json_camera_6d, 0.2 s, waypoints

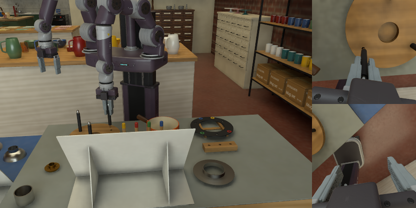R -553 -175 1355, 1 93 38, -91 -14 38, 94. L -230 38 1261, 1 92 39, -98 -6 18, 15. Base. Camera 645, -1 -92 -38
{"right": {"position": [-0.553, -0.175, 1.355], "rotation": [-0.405, 0.351, -0.844, -0.914, -0.144, 0.379], "gripper": 0.094}, "left": {"position": [-0.230, 0.038, 1.261], "rotation": [-0.191, 0.380, -0.905, -0.982, -0.064, 0.180], "gripper": 0.015}, "base": [0.000, 0.000, 0.000]}

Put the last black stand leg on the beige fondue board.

{"right": {"position": [-0.553, -0.174, 1.355], "rotation": [-0.405, 0.354, -0.843, -0.914, -0.151, 0.376], "gripper": 0.094}, "left": {"position": [-0.228, 0.055, 1.273], "rotation": [-0.192, 0.377, -0.906, -0.981, -0.066, 0.181], "gripper": 0.000}, "base": [0.001, 0.000, 0.000]}
